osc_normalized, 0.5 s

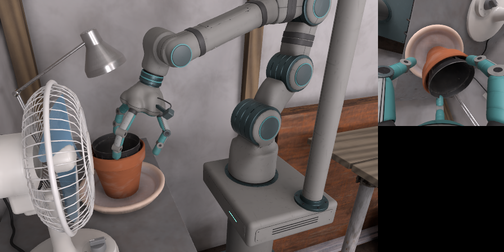R 396 -36 155, 36 -3 -93, 93 -9 36, 138, tips 0 -77 180, 70 36 179, -71 37 179. Camera 457 674 506, -29 -87 -40, -95 32 -1

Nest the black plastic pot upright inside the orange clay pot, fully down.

[0.000, 0.000, 0.000, 0.000, 0.000, 0.000, -0.56, 0.000, -0.053, -0.006, 0.083, 0.049, -0.004, -0.078, 0.045, -0.005]
